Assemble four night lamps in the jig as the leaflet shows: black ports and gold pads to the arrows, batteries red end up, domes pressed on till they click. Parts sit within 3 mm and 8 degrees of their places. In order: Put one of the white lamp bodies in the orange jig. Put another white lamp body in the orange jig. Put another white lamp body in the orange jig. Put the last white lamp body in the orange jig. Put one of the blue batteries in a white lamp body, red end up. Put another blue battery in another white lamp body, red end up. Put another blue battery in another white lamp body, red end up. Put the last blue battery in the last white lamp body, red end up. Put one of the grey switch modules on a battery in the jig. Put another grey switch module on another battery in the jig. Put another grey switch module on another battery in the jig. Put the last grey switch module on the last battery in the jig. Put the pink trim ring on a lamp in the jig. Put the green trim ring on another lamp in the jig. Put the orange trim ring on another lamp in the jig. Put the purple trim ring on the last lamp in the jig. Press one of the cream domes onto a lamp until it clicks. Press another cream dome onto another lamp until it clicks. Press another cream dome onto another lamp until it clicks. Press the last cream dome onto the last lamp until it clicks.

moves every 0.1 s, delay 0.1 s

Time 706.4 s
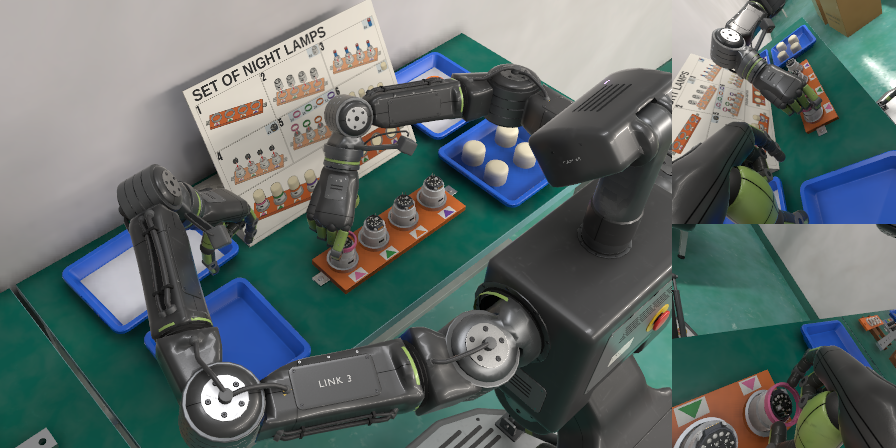C548 R502763475500600500477500403026t516519607i516574608m506545564r490541558l478541552e575721523 L460734447501600500437500422039t515491624i515416625m507457574r490460566l478461559e468704364

R501507500
R501506500
R501504500
R501502500500500500500e498497499
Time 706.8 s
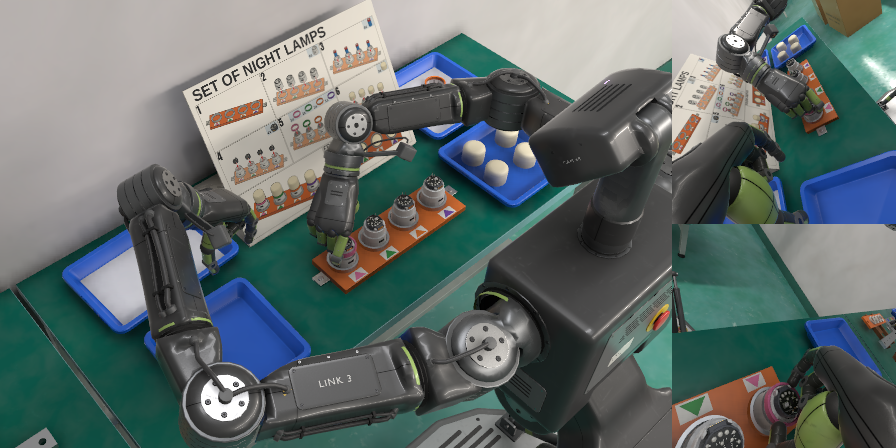C548 R502766475500600500477500403026t516519607i516574608m506545564r490541558l478541552e575723523 L460734447501600500437500422039t515491624i515416625m507457574r490460566l478461559e468704364

Re498497499
R502499500
hold
hold
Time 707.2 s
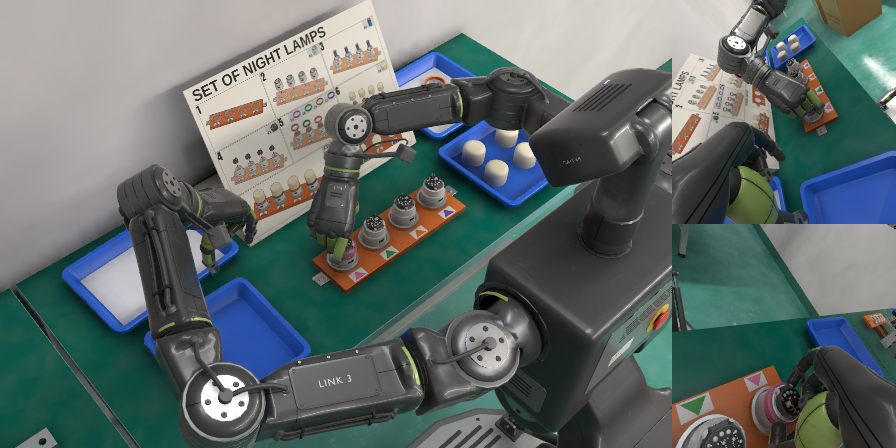C548 R502766475500600500477500403026t516519607i516574608m506545564r490541558l478541552e575722523 L460734447501600500437500422039t515491624i515416625m507457574r490460566l478461559e467704364

R501499500
hold
R501498500t500502500i501498499
R501497500t500499500i500499500
R501492500t499498500i500502500
R501485499t499496502i499504500
